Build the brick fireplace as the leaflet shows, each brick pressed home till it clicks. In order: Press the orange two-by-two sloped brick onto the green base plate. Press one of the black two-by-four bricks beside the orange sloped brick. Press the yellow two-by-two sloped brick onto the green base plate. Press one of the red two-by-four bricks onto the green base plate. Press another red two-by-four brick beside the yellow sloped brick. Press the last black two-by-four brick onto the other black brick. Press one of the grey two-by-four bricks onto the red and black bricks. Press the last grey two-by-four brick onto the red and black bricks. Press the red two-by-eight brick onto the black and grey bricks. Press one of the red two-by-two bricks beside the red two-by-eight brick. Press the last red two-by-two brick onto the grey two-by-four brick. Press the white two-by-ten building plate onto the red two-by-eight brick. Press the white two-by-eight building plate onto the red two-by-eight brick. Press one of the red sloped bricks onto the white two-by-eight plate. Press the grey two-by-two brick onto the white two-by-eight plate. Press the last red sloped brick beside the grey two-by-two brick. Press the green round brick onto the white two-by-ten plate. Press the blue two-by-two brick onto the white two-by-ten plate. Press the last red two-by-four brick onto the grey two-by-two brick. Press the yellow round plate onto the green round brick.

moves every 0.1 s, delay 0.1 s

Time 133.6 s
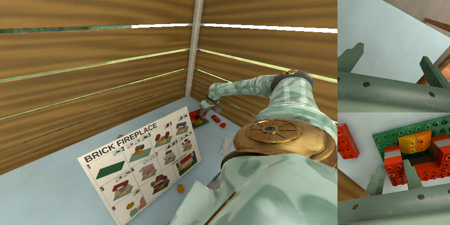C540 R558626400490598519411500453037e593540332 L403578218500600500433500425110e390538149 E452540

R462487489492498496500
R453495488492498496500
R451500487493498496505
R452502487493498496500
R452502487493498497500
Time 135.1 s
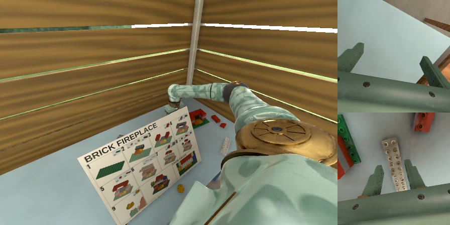C540 R507633387501600500415500447042e563557347 L403578218500600500433500425110e390538149 E452540

R496505507
R491510514
R489512517
R491511516
R495511509501500501500
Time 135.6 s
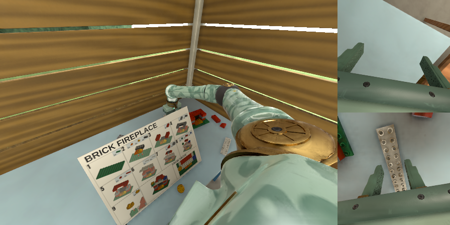C540 R503636393500600499415500447042e557560348 L403578218500600500433500425110e390538149 E452540

R498512503
R500510500
R501507500
hold
hold
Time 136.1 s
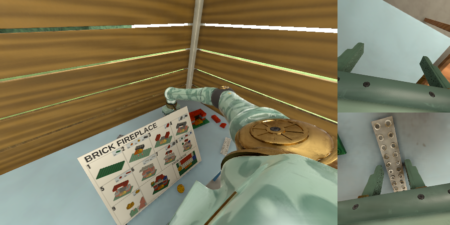C540 R502641395500600500415500447042e553563348 L403578218500600500433500425110e390538149 E452540

hold
R500501500500500500460
R500501500500500500460
R500501499500500500475
hold
hold
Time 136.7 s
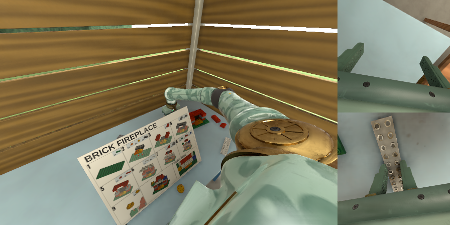C540 R502641395500600500415500447025e553563348 L403578218500600500433500425110e390538149 E452540

hold
R501488500500495500500
R502473500500488500500
R505461500500480500500
R508456499500474500500
R514455499500471499500
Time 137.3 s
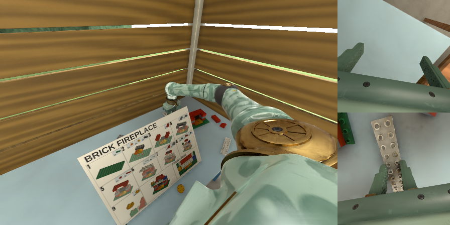C540 R504628395499600500429500429025e559557348 L403578218500600500433500425110e390538149 E452540

R522456499500470499500
R532463499500470499500
R540472499500470500500
R547484500500470500500
R550495499500470499500
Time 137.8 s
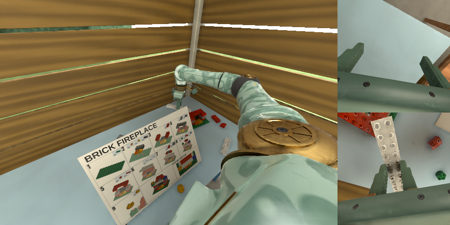C540 R517609394499600501473501404025e571550345 L403578218500600500433500425110e390538149 E452540

R551504499500470499500
R549510499500471500500
R542519500500472500500
R532526500500474499500
R518527500501481499500
